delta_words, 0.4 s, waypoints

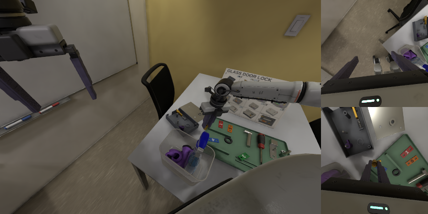R 268 506 386, 0 100 -1, 99 0 13, 20. L -265 191 233, 0 100 0, 92 0 39, 128. Base. Head -23 43. Camera 598, 0 68 73, 100 0 0

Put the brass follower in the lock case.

R left 76 down 8 away 54 tipaway 1 cw 3 close 10 L right 0 tipaway 0
